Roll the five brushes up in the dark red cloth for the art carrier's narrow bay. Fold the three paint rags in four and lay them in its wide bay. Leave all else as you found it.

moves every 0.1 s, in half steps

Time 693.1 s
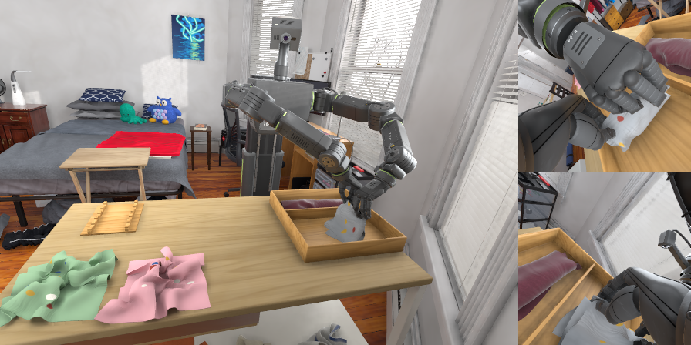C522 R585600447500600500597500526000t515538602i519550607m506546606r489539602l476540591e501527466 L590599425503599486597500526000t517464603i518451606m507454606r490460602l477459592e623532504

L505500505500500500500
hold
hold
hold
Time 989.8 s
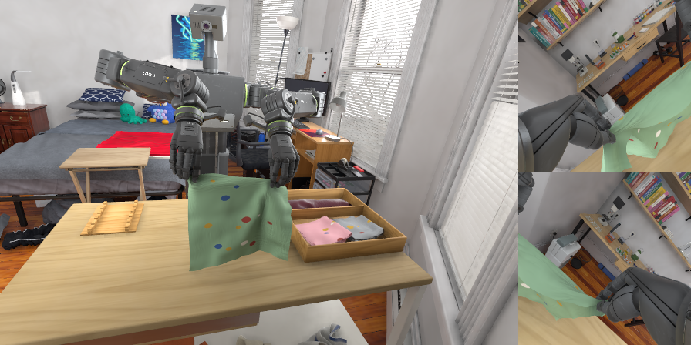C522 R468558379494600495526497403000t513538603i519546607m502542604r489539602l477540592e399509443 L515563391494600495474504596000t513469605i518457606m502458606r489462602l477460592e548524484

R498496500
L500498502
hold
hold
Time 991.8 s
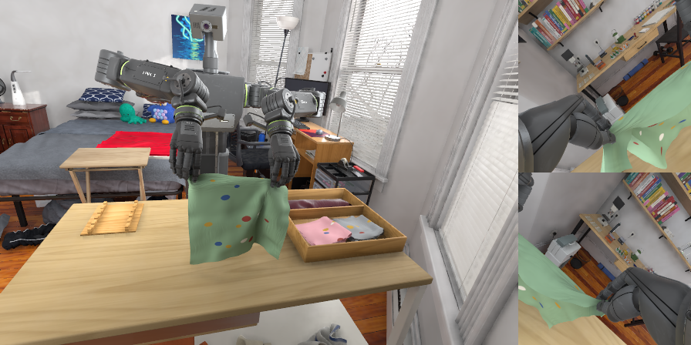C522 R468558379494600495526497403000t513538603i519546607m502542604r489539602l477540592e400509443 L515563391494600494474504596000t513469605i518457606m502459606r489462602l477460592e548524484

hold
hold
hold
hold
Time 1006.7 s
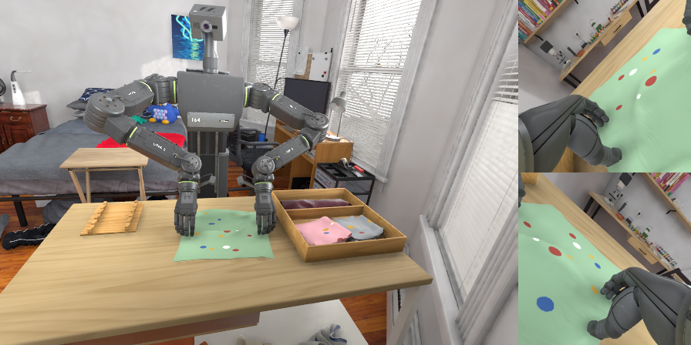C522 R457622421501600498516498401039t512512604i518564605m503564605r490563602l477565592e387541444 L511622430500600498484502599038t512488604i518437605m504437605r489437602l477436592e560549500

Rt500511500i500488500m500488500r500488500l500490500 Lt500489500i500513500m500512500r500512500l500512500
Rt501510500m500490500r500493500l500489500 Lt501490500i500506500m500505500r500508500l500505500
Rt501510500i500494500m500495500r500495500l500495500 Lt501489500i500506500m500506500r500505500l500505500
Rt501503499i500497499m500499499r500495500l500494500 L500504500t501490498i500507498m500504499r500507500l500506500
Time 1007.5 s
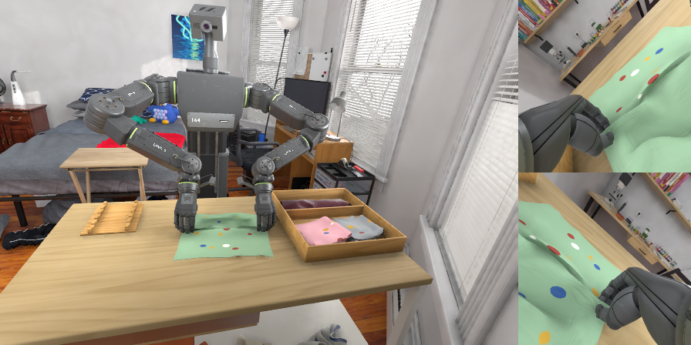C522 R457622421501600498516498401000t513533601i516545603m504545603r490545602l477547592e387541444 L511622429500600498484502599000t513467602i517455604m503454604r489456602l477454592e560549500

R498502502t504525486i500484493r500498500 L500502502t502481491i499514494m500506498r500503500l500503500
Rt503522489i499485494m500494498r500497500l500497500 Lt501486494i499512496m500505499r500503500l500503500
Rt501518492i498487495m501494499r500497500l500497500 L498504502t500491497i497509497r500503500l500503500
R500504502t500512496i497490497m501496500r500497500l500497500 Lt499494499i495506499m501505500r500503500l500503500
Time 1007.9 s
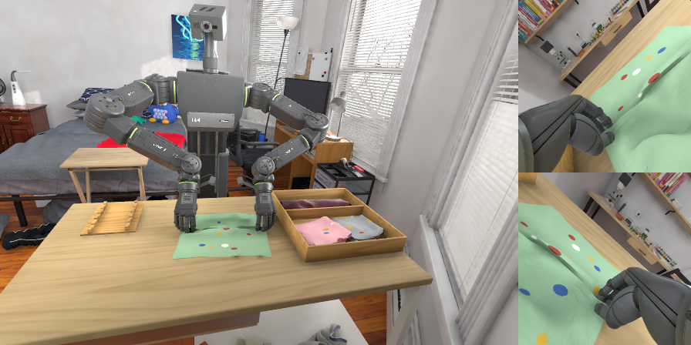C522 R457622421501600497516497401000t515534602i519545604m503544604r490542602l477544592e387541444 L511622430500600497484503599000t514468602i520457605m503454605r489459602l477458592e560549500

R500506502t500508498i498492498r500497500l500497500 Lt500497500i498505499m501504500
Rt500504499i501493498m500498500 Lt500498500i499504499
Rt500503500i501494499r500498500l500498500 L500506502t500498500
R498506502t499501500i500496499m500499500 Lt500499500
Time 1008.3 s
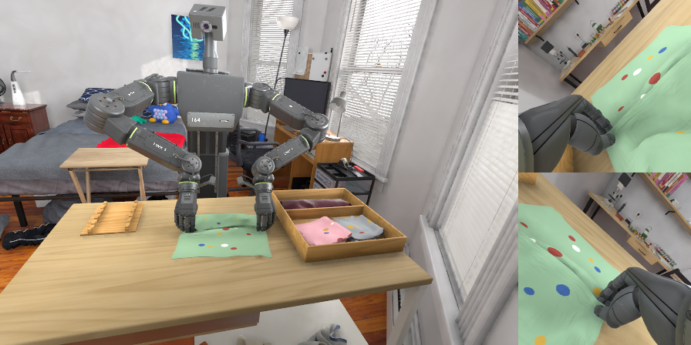C522 R457622421501600497516497401000t514531603i517544605m503543604r490539602l477541592e387541444 L511622429500600497484503599000t513470604i518457605m503456605r489461603l477460592e560549500

R498504502t499501500 Li500502500m500501500
Rt499500500i500497499 Lt500499500
L500504502t499500500
Rt499499500
Ri500498500
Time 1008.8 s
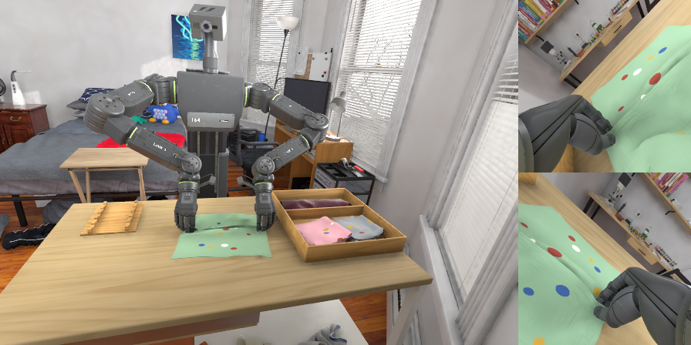C522 R457622421501600497516497401000t513530604i518543605m504543605r490538602l477540592e387541444 L511622429500600497484503599001t513470604i518457606m503456605r489462602l477460592e560549500

hold
Rt500499501
hold
Rt500500501 Lt500499500
Rt501511497i499493497m500496499 Lt501488496i499508497m500504498
Rt503525489i498485493m500492497 Lt503475489i498515493m500508496
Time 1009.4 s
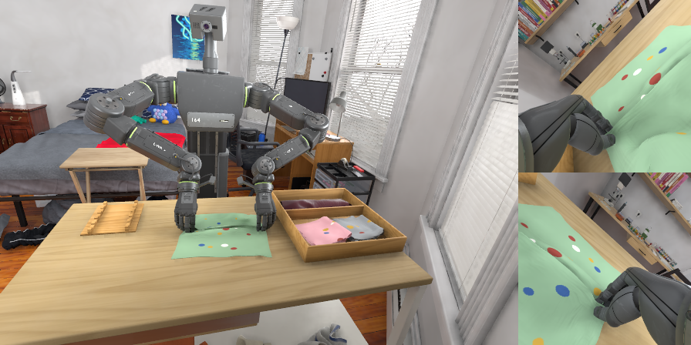C522 R457622421501600497516497401000t513530604i518543606m503543605r490538602l477540592e387541444 L511622429500600497484503599000t513470604i518458606m503457605r489462602l477460592e560549500

Rt505536478i498477488m501488494 Lt505464478i497523488m501511494
Rt505536477i497476487 Lt506463477i497523487m502512494
Rt505536477m502490494 Lt506462477i496524487
Rt505536477i497475486m502490494 L500502502t506462476i496524486m503513493
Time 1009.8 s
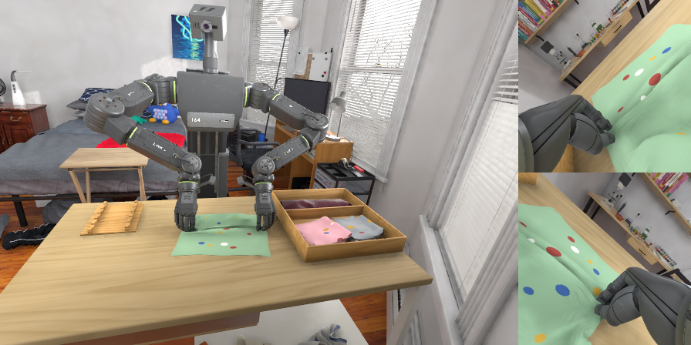C522 R457622421501600497516497401000t513533603i518543606m503540604r490538602l477540592e387541444 L511622430500600497484503599000t513469604i518457606m501457605r489462602l477460592e560549500

Li496525486
R500502500t505536477m502490495 Lt506462476m503514493
Lt505462476
Rm502489494
hold
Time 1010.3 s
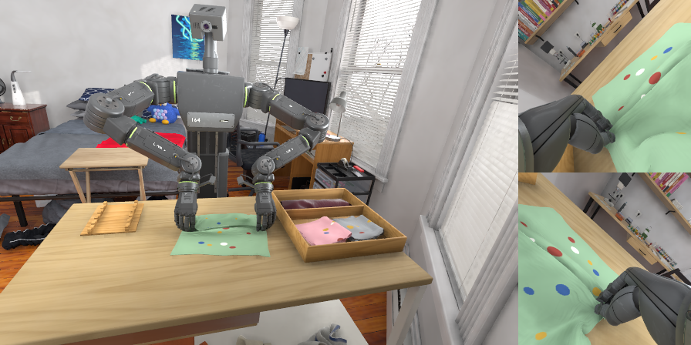C522 R457622421501600497516497401000t514534603i518543606m503539604r490538602l477540592e387541444 L511622430500600497484503599000t514468604i518456606m503457606r489462602l477460592e560549500

R498504502 Li496526485
Rt505537476
hold
hold
Ri496474485
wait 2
R500496502 L500496502
R500490502 L500490502
R500478502 L500478502
R498468502500498500500t505535477 L499468504502498500500
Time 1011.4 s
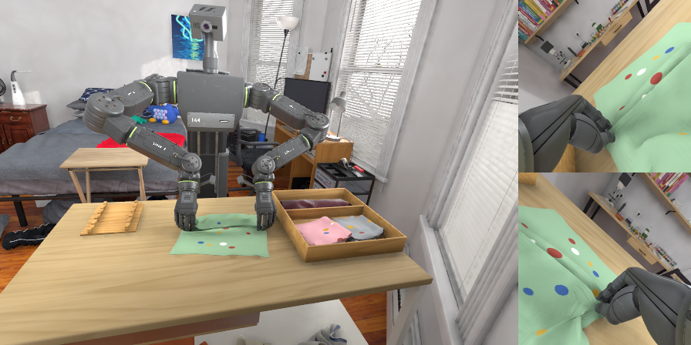C522 R457621421501600498516498401000t514535603i519544606m503539605r490538602l477540592e386540444 L511621429501600497484503599000t514468604i518457606m503457606r489462602l477460592e561549501

R498458502 L497458507
R498454502502496502500 L497454507502498500500
R499448504e491464498 L498448509502496500500
R499444504502496502500e493456497 L498442511
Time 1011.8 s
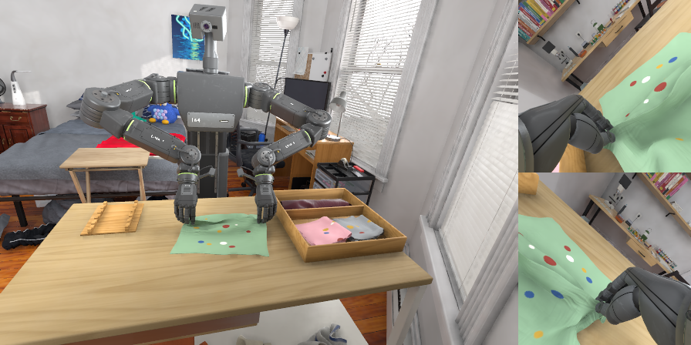C522 R457614421500600498517498402000t514536603i519544606m503539605r490538602l477540592e384536443 L511613430501600498483502598000t514468604i518457606m503457606r489462602l477460592e562545501

R499438506502496502500e492460499 L497438515502496502500
R498436509502496502500e486460501 L497434517502496502500
R498434511502496500500e486462501 L497434519502496502500
R498436511502496500500 L496436521502496500500
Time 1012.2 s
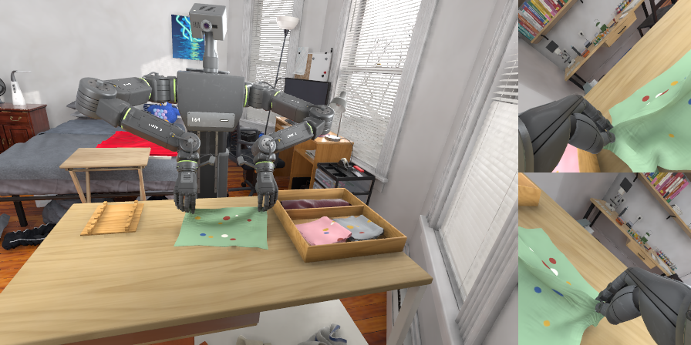C522 R456604422500600500520500402000t514536603i519544606m503539605r490538602l477540592e382529443 L511603433500600499480501598000t514468604i518457606m503457606r489462602l477460592e564540502

R498436509502496500500 L496438521502496500500
R498440511502496500500 L496440521502496500500e507466503
R498442511500494500500 L496442521500496500500e507468505
R498444513 L496444523500496500500e507462505
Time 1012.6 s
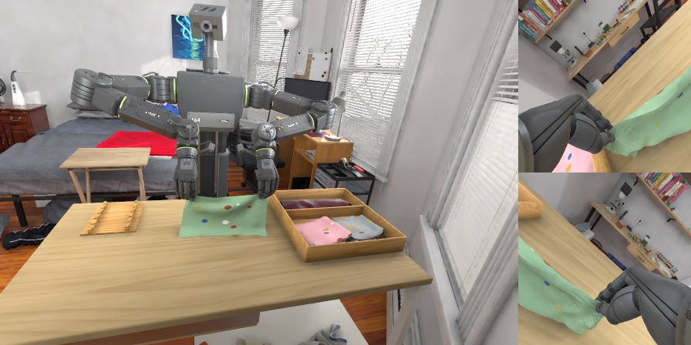C522 R456593423500600500522500402000t513536603i519544606m503539605r490538602l477540592e379523444 L510593436500600500478500598000t513468604i518457606m503457606r489462602l477460592e566535504

R498450511500496500500 L496450521500496500500e502462500
R498458511500496500500e497464505 L497458517500494500500e503460495
R498468509500496500500e501460506 L496468513e499464496
R499474506500496500500e501464504 L498474511500496500500e497470496
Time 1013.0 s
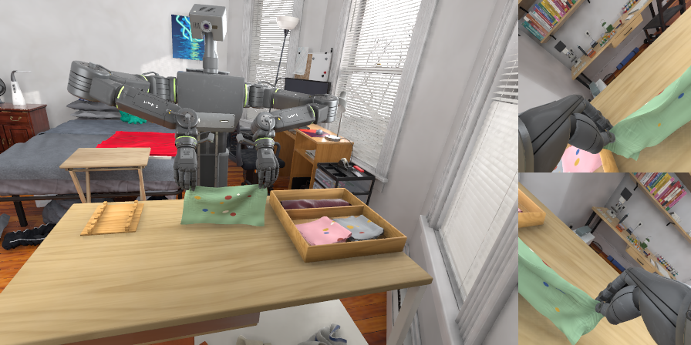C522 R456586425500600500524500403000t513536603i519544606m503539605r490538602l477540592e378517445 L510586439500600500475500597000t513468604i518457606m503457606r489462602l477460592e566529504

R499484504e505474503 L497484507
Re504488501 L499490504
hold
hold
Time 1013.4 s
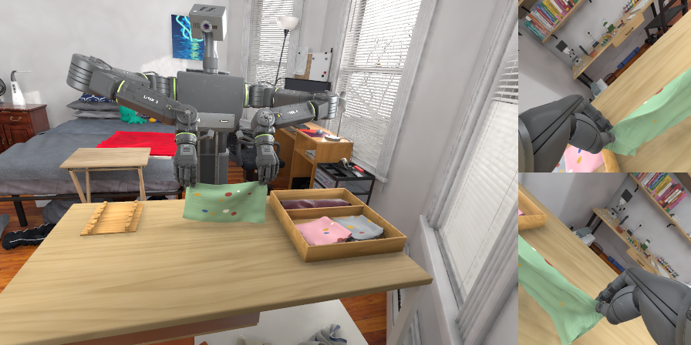C522 R456584425500600500525500403000t513536603i519544606m503539605r490538602l477540592e378514446 L510584439500600500475500597000t513468604i518457606m503457606r489462602l477460592e566526504

hold
hold
hold
hold
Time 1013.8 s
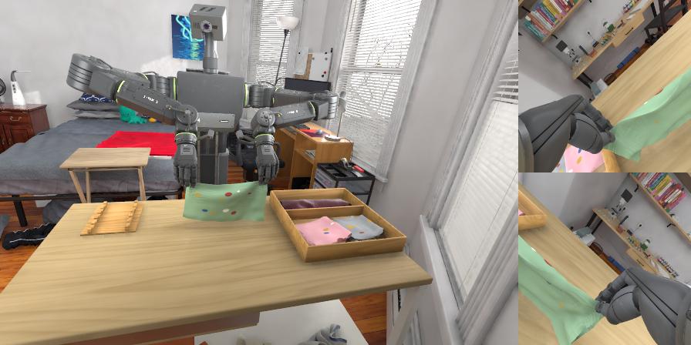C522 R456584425500600500525500403000t513536603i519544606m503539605r490538602l477540592e378514446 L510584439500600500475500597000t513468604i518457606m503457606r489462602l477460592e566526504

hold
hold
hold
hold
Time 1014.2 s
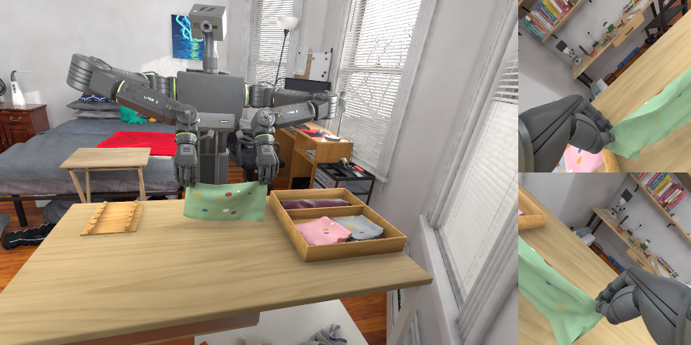C522 R456584425500600500525500403000t513536603i519544606m503539605r490538602l477540592e378514446 L510584439500600500475500597000t513468604i518457606m503457606r489462602l477460592e566526504

hold
hold
hold
hold
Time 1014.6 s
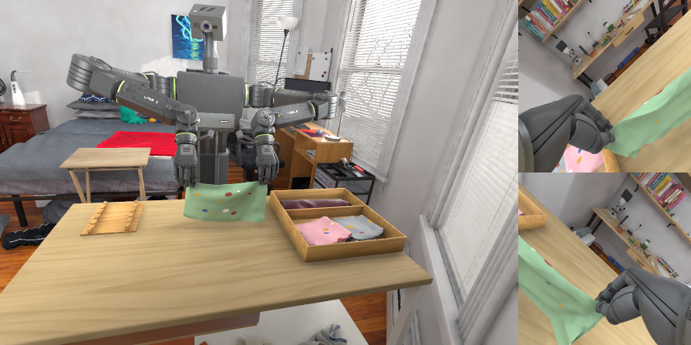C522 R456584425500600500525500403000t513536603i519544606m503539605r490538602l477540592e378514446 L510584439500600500475500597000t513468604i518457606m503457606r489462602l477460592e566526504

hold
hold
R497498507500498502500 L499500506
R494498511 L498498513502500498500e495488495
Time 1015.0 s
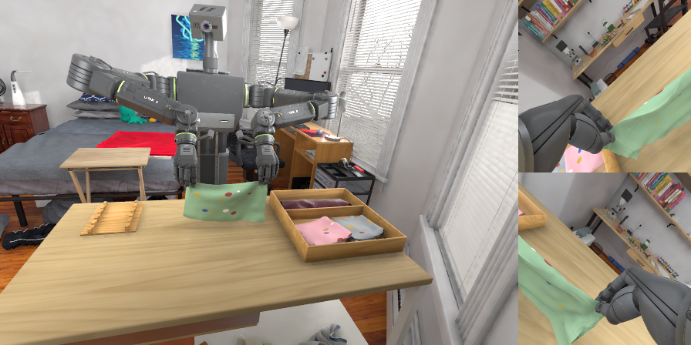C522 R456584425500600500525500403000t513536603i519544606m503539605r490538602l477540592e378514446 L510584439500600500475500597000t513468604i518457606m503457606r489462602l477460592e566526504

R493498520498500502500 L496498521e498482498
R492500524498500502500 L495498525501500496500e497476496
R491502528499500504500 L493500530e498484500
R489498528e504488501 L493500530501500496500e496482501
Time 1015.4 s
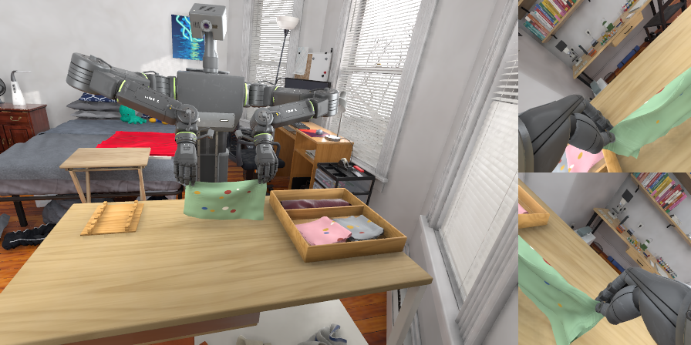C522 R455584428498600500526500403000t513536603i519544606m503539605r490538602l477540592e378513446 L509584443502600501475500597000t513468604i518457606m503457606r489462602l477460592e566523504

R489500528499500504500e507482503 L495502527e497484496
R490498524e509476502 L496500523e497482496
L497502517
hold
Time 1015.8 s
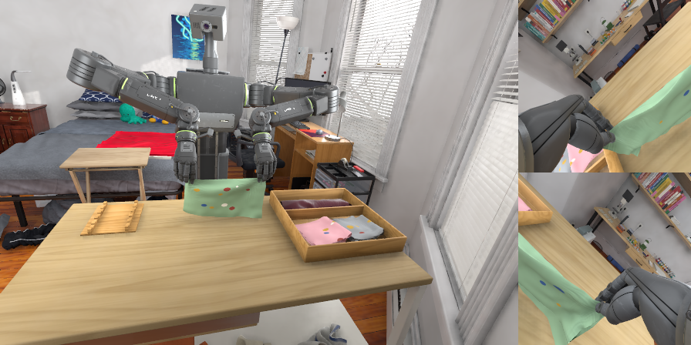C522 R453584432497600499526500403000t513536603i519544606m503539605r490538602l477540592e379511446 L508584447503600501475500597000t513468604i518457606m503457606r489462602l477460592e566521504

R499500504
L498498502
hold
L498498502
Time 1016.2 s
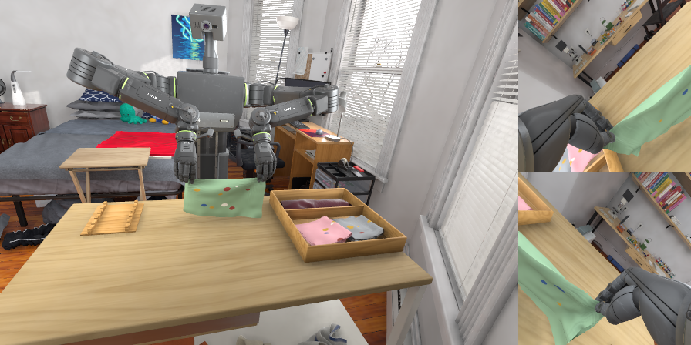C522 R453585432496600499526500403000t513536603i519544606m503539605r490538602l477540592e379510446 L508585447503600501475500597000t513468604i518457606m503457606r489462602l477460592e566521504

hold
hold
hold
hold
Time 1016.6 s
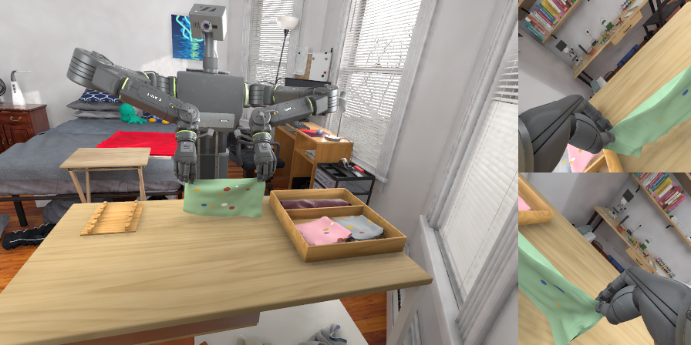C522 R453585432496600499526500403000t513536603i519544606m503539605r490538602l477540592e379510446 L508585447503600501475500597000t513468604i518457606m503457606r489462602l477460592e566521504

hold
hold
hold
hold
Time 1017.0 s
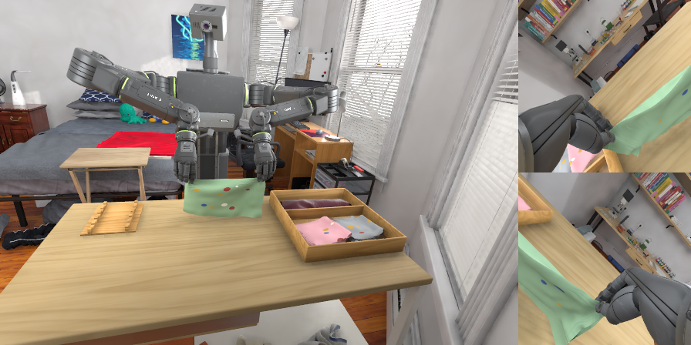C522 R453585432496600499526500403000t513536603i519544606m503539605r490538602l477540592e379510446 L508585447503600501475500597000t513468604i518457606m503457606r489462602l477460592e566521504

hold
hold
hold
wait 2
R500508498 L500506498
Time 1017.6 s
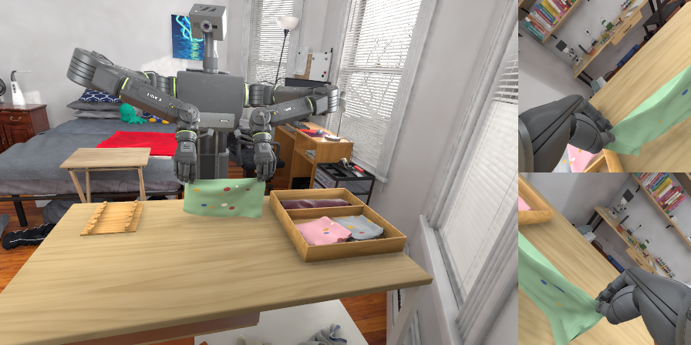C522 R453585432496600499526500403000t513536603i519544606m503539605r490538602l477540592e379510446 L508585447503600501475500597000t513468604i518457606m503457606r489462602l477460592e566521504

R501518494 L501514494e490496490
R504526487 L504522487e489490486
R505528481502500500500 L507524480502500500500e487490484
R507526472504500501500 L507524472504500499500e486494480
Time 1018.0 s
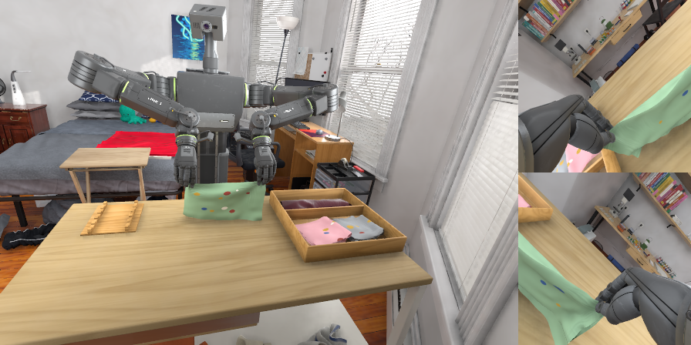C522 R454588430496600499526500403000t513536603i519544606m503539605r490538602l477540592e380512445 L509588445503600502475499597000t513468604i518457606m503457606r489462602l477460592e565520503

R508526466506500501500 L510524466506500501500e486502480
R509522462507500503500 L509522462506500501500e486506480
R509522462507500503500 L509522462507500503500
R510522464509500502500 L510522464507500503500
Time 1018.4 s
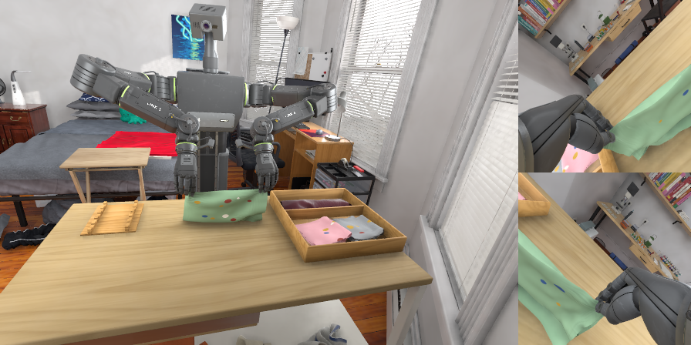C522 R455592424495600504525505403000t513536603i519544606m503540605r490538602l477540592e382515444 L510592439503600505475495597000t513468604i518457606m503457606r489462602l477460592e563520499

R510520464508500501500 L510520464509500502500e491520485
R510520464508500501500 L510520464509500502500
R508522464506500501500 L510520464509498502500
R510524464507500503500 L510524466506500501500
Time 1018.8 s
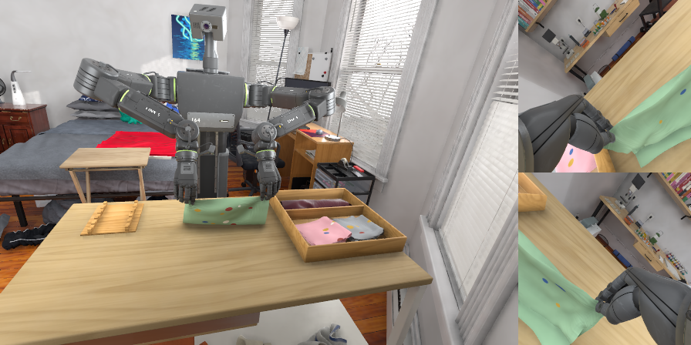C522 R457596418494599509526510404000t513536603i519544606m503540605r490538602l477540592e385517443 L512595433501599511475490596000t513468604i518457606m503457606r489462602l477460592e561523497

R508526464507500503500 L510524466506500501500
R510526466506500501500e525516493 L508526468506500501500
R508526468506500501500e528512495 L508526466507500503500
R508528468508500501500e528514495 L508528466507500503500
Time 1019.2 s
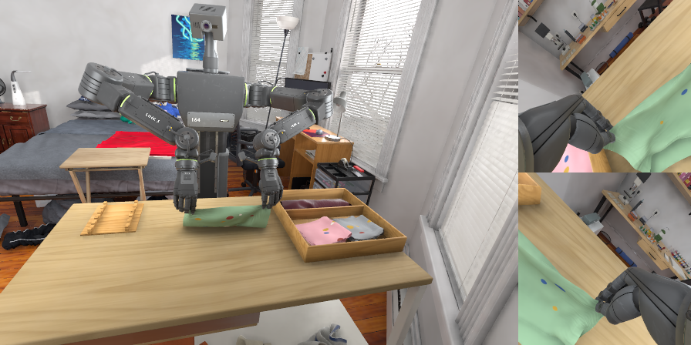C522 R459600412493599513525514404000t513536603i519544606m503540605r490538602l477540592e389520442 L514600427500599515475486596000t513468604i518457606m503457606r489462602l477460592e558525494

R508530468509500502500e528524495 L508532466507500503500
R507526470e522522496 L509528472506500501500
R506522477504500501500 L506522479504500501500
R502514487 L504514487
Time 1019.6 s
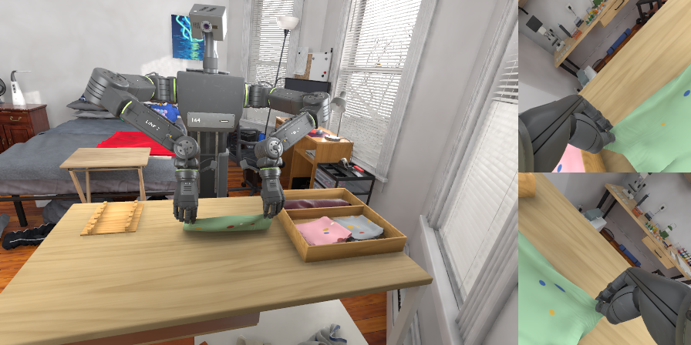C522 R460605407492598517525519405000t513536603i519545606m503540605r490538602l477540592e392523442 L515605422499598519475481595000t513468604i518457606m503457606r489462602l477460592e555528490

R501506496
L498500500500500500500
hold
hold
hold
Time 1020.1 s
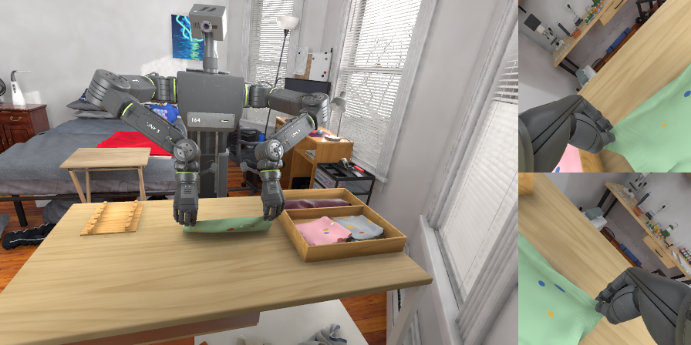C522 R460606406492598517525519405000t513536603i519545606m503540605r490538602l477540592e393523442 L515606421499598519475481595000t513468604i518457606m503457606r489462602l477460592e555529490

R496490511498500498500 L498492511498500498500
R492482524496500499500 L494484521496500499500
R489472537491500498500 L490474536491500498500
R488466547489500498500 L488468545489500498500
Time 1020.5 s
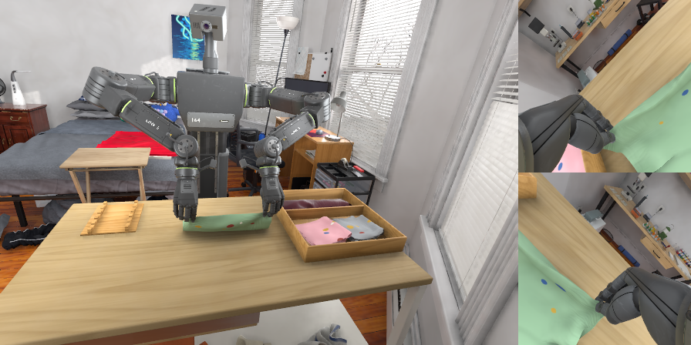C522 R459603410492599514525516405000t513536603i519544606m503540605r490538602l477540592e391522442 L514603424500599516475484595000t513468604i518457606m503457606r489462602l477460592e556528491

R487464551489500498500 L487466549489500498500
R487464551491500498500 L486466547491500498500e520480523
R487468549491500498500 L488468547491500498500e516480519
R487470549493500497500 L488470545493500497500
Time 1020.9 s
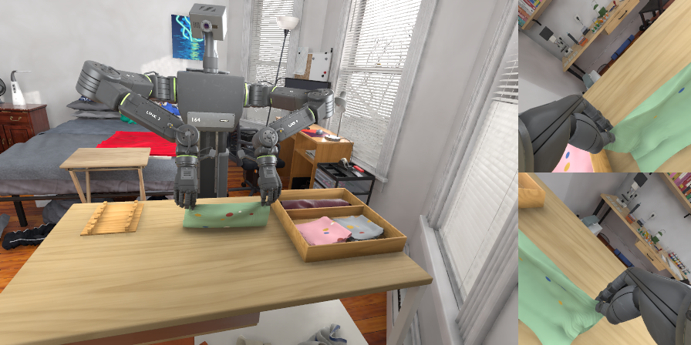C522 R457598418494599509525510404000t513536603i519544606m503540605r490538602l477540592e386518443 L512598432501599511475490596000t513468604i518457606m503457606r489462602l477460592e560525496

R487472549494500499500e485478507 L486472545494500499500
R486472547494500499500e487478506 L488472545494500499500
R487476541494500499500 L489476539494500499500
R490482534 L492482532
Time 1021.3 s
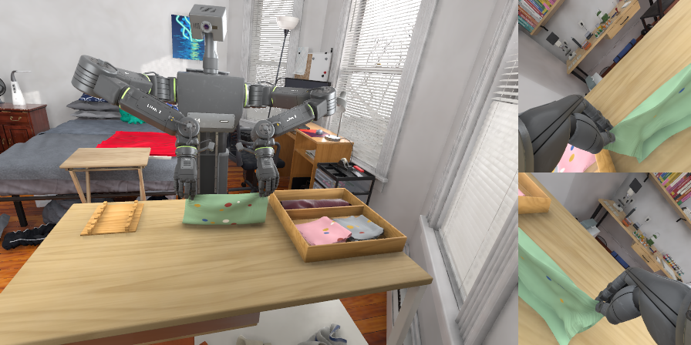C522 R455594425495600505526506404000t513536603i519544606m503540605r490538602l477540592e383515444 L511594438502600507475494597000t513468604i518457606m503457606r489462602l477460592e563523499

R494488521 L493490520
hold
R499498504
L500498502
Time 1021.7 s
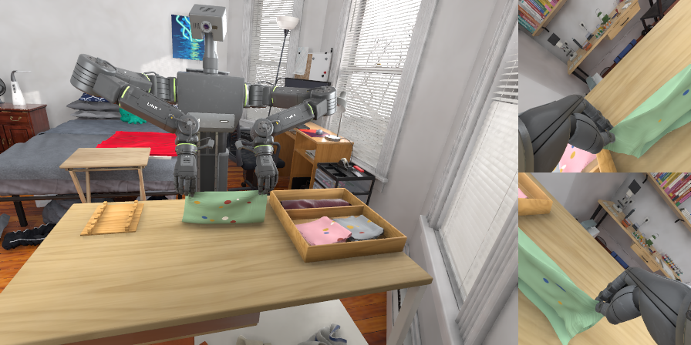C522 R455593426495600505526506403000t513536603i519544606m503540605r490538602l477540592e382514445 L510593440502600507475494597000t513468604i518457606m503457606r489462602l477460592e563522500

hold
hold
hold
hold
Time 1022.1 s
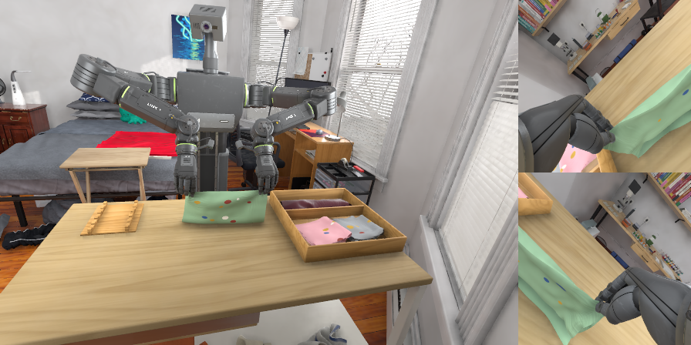C522 R455593427495600505526506404000t513536603i519544606m503540605r490538602l477540592e382514445 L510593440502600507475494597000t513468604i518457606m503457606r489462602l477460592e564522500

hold
hold
hold
hold
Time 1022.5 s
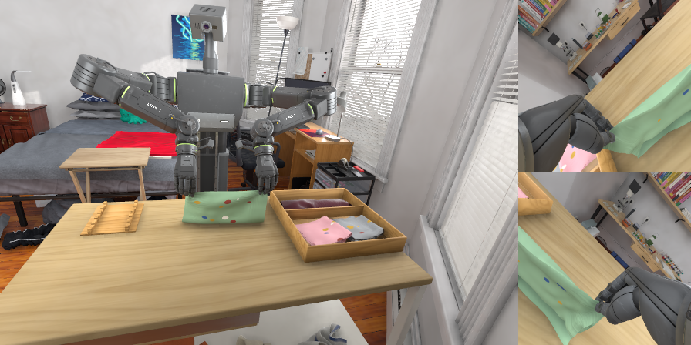C522 R455593426495600505526506404000t513536603i519544606m503540605r490538602l477540592e382514445 L510593440502600507475494597000t513468604i518457606m503457606r489462602l477460592e564522500

hold
hold
hold
hold
R500504500 L498504502
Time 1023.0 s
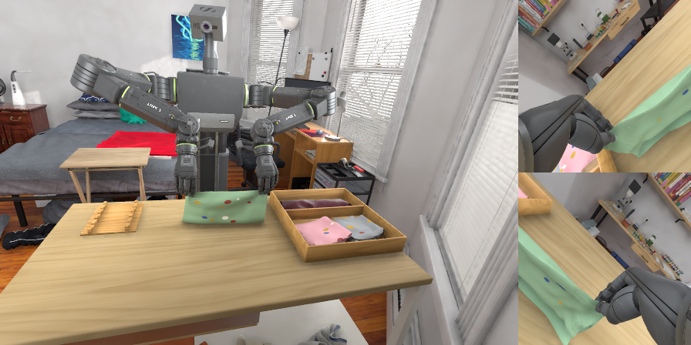C522 R455593426495600505526506404000t513536603i519544606m503540605r490538602l477540592e382514445 L510593440502600507475494597000t513468604i518457606m503457606r489462602l477460592e563522500

R500510500 L498510500
R500516500 L500518500
R500518498502500500500 L500520498502500500500
R501518496 L501520496
